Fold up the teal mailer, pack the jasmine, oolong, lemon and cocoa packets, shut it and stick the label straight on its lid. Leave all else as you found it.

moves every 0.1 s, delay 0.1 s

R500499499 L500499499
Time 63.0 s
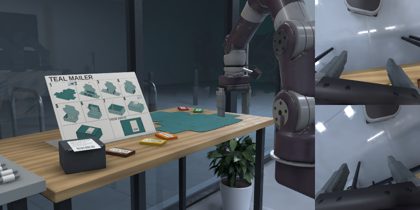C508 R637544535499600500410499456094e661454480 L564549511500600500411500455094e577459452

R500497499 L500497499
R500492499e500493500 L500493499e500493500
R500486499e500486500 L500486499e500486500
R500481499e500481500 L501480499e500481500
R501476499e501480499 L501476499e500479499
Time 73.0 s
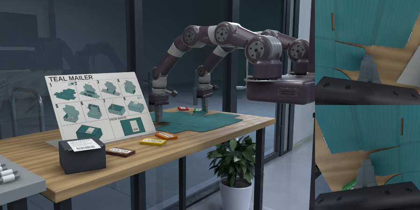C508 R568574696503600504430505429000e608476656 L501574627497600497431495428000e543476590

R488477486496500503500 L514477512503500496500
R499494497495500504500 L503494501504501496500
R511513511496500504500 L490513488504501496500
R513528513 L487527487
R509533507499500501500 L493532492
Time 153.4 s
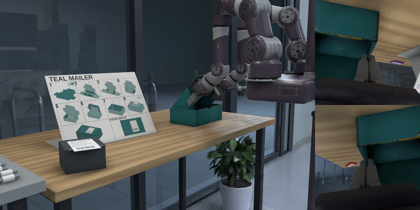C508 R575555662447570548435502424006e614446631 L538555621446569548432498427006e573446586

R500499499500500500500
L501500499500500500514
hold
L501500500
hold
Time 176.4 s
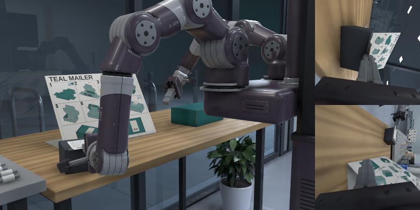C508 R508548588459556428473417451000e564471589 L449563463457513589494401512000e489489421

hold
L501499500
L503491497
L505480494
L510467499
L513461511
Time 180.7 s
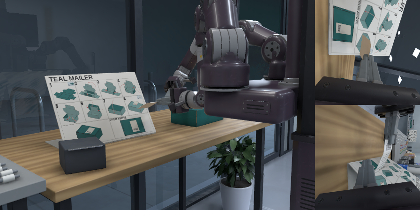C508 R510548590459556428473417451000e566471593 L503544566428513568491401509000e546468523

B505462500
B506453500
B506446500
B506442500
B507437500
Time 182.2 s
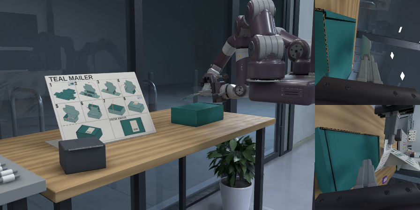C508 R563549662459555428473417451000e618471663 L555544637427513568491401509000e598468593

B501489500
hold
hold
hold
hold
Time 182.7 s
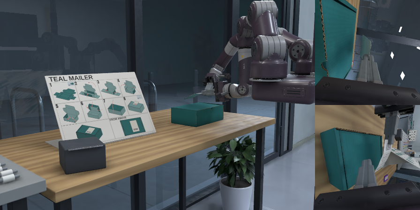C508 R564548663459556428473417451000e620471665 L557544639427513568491401509000e600468595

hold
hold
hold
hold
R497499497 L501504501
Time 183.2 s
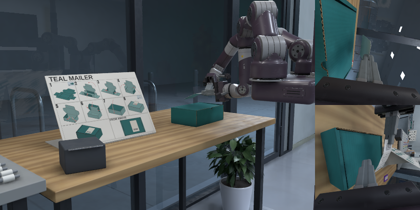C508 R564548664459556428473417451000e620471665 L557544639427513568491401509000e600468595

R494500496 L502510503
R491500495500499500500 L502516502
R488500494 L502519501501499500500
R484500491 L502519499
R481500489 L503516498
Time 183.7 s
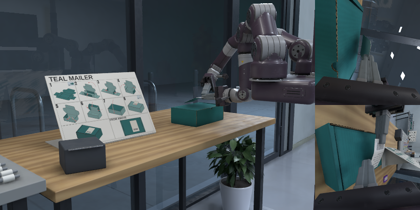C508 R558549661460556427473417451000e616473663 L558553641427512567491401508000e601478599

R478501488501499500500 L503511497
R476504487 L502508497
R478510485 L501504498
R483515485500500500500
R490515488
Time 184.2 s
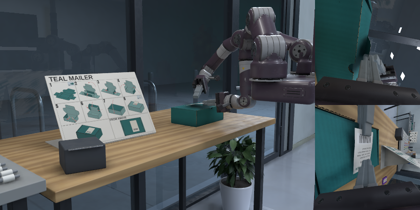C508 R547552655461556427474417450000e609480659 L559557640427512567491401508000e602482599

R496513492
R499512495500500500500
R500512498
R501507499
hold
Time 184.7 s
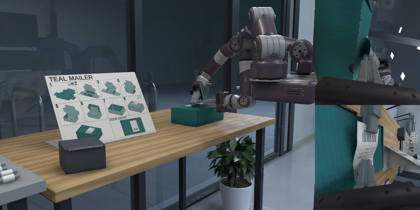C508 R545559652462556426475417451000e608485658 L559557640427512567491401508000e602482599

hold
hold
L500499499500500500511
hold
hold
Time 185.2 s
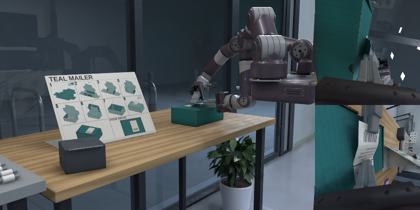C508 R545559652461555426475417451000e608485659 L559557640427512567491401508011e602482599

L500499499
L502499495
R501503499 L507498487
L506498477
L501497471
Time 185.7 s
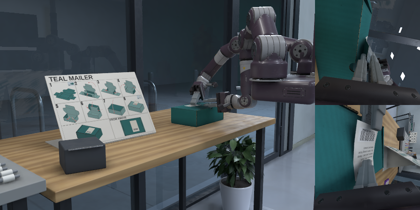C508 R545559652461555426475417451000e608485659 L560557636427512567491401508011e604481598

R501500497 L489493467
R502494494 L476487465
R508492488 L468484464500500500539
R517495481 L467484463
R518502482 L468485463501500501540
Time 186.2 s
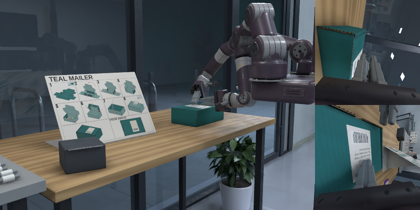C508 R547557649461556427474417451000e609478657 L550551618427513567490401509028e587476592

R510508490 L469485463501500501540e446491465
R503505497 L472488468501499500540e456489458
R504495497 L478490476501499500512e471490460
R511492491e500494499 L487493484e483493473
R519495483e505484495 L496496493500500501500e493497489
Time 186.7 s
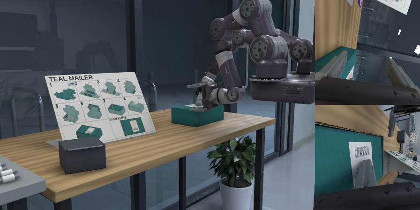C508 R553558643462556427474417451000e610474656 L535545601427512567491401508094e567471574

R519501483e504488496
R510507491e500500499
R503508498e497508501 L500500500
R500504500e499504501
Re499502500
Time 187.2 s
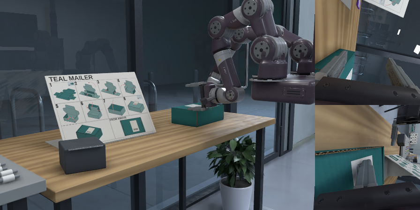C508 R558560639462556427474417451000e610472655 L534545601427512567491401508094e566471573

R500502500
hold
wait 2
L500500501
hold
hold
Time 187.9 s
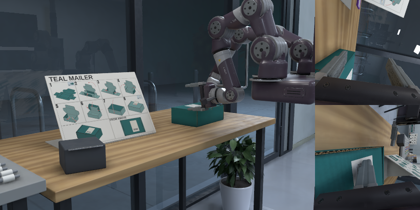C508 R558560639462556426474417451000e610472655 L534545601427512567491401508094e566472573

hold
R501491501
R503480503501500500513
R513474514
R525475525500500500538
R531480533
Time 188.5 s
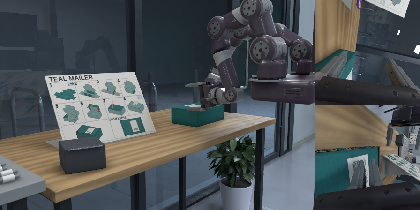C508 R561552643461556427474417450027e616464657 L534545601427512567491401508094e566471573

R534485536499500500527
R534487537
R533488536500499500526
R527490529
R519493520
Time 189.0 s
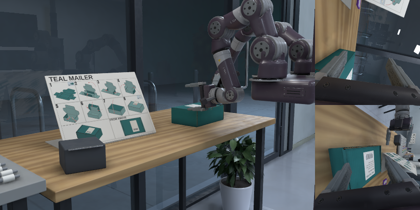C508 R579544663461556427474417450094e629462666 L534545601427512567491401508094e566471573

R511496510
hold
hold
hold
hold
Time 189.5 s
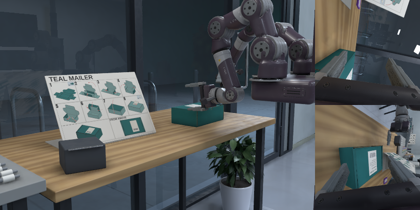C508 R583543667461556427474417450094e630462668 L534545601427512567491401508094e567471573

hold
R500499499
hold
R500499498
hold
R500499499
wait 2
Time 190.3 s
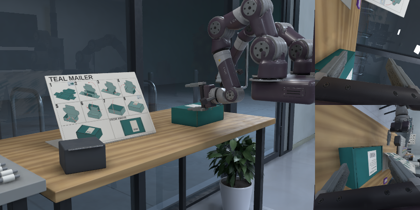C508 R583543667462556427474417450094e630462667 L534545601427512567491401508094e567471573

hold
hold
hold
hold
hold
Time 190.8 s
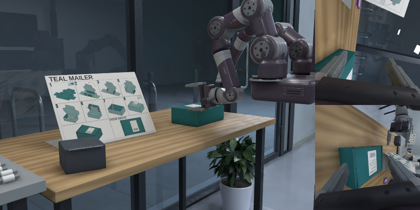C508 R583543667461556427474417450094e630462667 L534545601427512567491401508094e566471573

done
